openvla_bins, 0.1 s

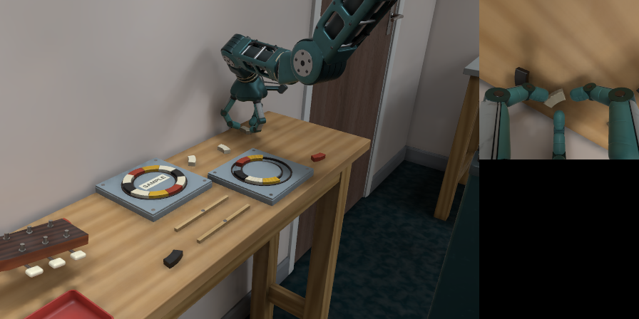R 21 -85 1278, -3 89 45, -48 38 -79, 38, tips 0 -27 136, 24 14 137, -24 14 137. Base. Camera 508, 3 -89 -45

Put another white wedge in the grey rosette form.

128 129 128 128 128 128 63 128 130 128 126 127 128 130 127 128 128 128 128
